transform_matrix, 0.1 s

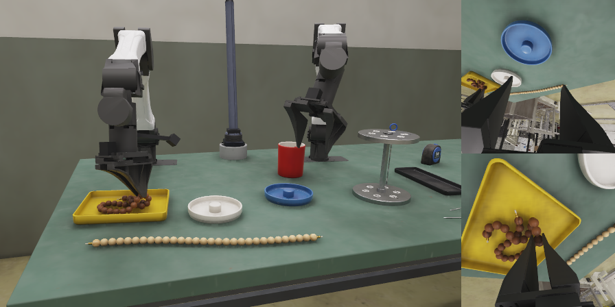R 475 -270 48, 21 1 -98, 67 73 15, 13. L 421 140 132, 30 -39 -87, 75 66 -4, 75. Camera 1239 -172 324, -96 13 -24, 13 99 1
right matrix: -0.712 0.669 0.214 0.475 0.686 0.727 0.009 -0.270 -0.150 0.153 -0.977 0.048; gripper: 0.013
left matrix: -0.589 0.752 0.296 0.421 0.643 0.658 -0.392 0.140 -0.490 -0.040 -0.871 0.132; gripper: 0.075

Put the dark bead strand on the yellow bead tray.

right matrix: -0.732 0.651 0.200 0.471 0.667 0.745 0.014 -0.259 -0.139 0.144 -0.980 0.032
left matrix: -0.589 0.752 0.297 0.421 0.643 0.658 -0.392 0.140 -0.490 -0.040 -0.871 0.132; gripper: 0.074
